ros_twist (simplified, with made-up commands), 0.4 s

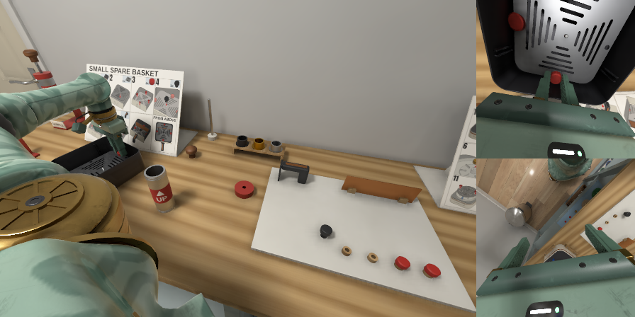R 347 -222 349, 0 0 -100, 0 100 0, 110. L 180 759 52, 1 0 -100, -33 94 0, 21. Base. Head 52 37. Camera 143 68 449, 49 62 -61, 78 -62 0

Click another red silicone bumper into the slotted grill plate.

right_twist: {linear: {x: 0.000, y: 0.000, z: 0.000}, angular: {x: 0.00, y: 0.00, z: 0.00}}
right_gripper: {position: 0.110}
left_twist: {linear: {x: 0.009, y: 0.003, z: -0.009}, angular: {x: 0.00, y: 0.00, z: 0.00}}
left_gripper: {position: 0.000}
cmd_vel: {linear: {x: 0.000, y: 0.000}, angular: {z: 0.000}}
head: {pan: 0.00, tilt: 0.00}
